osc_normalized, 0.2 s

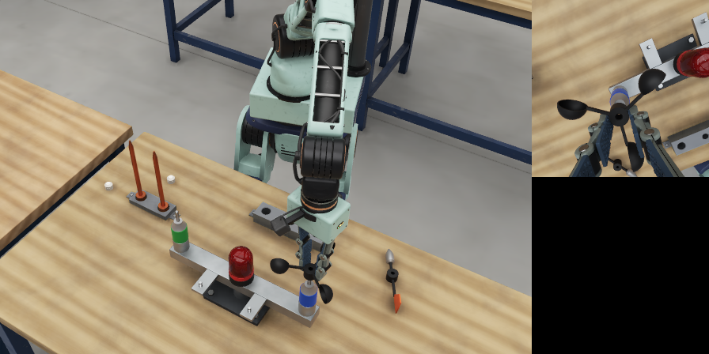R 595 163 215, 0 0 -100, -44 -90 0, 25. Base. Camera 1316 259 1173, -68 -18 -71, -25 97 0

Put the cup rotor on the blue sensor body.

[0.001, 0.000, -0.027, 0.000, 0.000, 0.000, 0.75, 0.000, 0.000, 0.000]
